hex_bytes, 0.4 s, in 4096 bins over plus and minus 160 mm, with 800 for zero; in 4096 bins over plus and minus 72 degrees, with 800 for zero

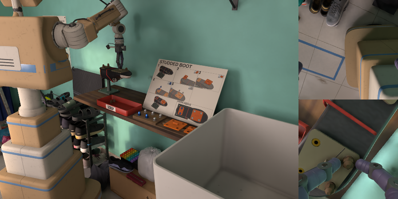R -187 329 1494, 0 100 0, 18 0 98, 20, tips 0 -19 146, 0 18 147. L -741 543 1419, 0 100 0, 97 0 -25, 126, tips 0 75 146, 0 -74 147. Base. Camera 1269, 0 35 94, 100 0 0

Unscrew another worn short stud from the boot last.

8098047FD800800800F4480086E7FF8007A4802800800800800800800000800800800800800800800800800
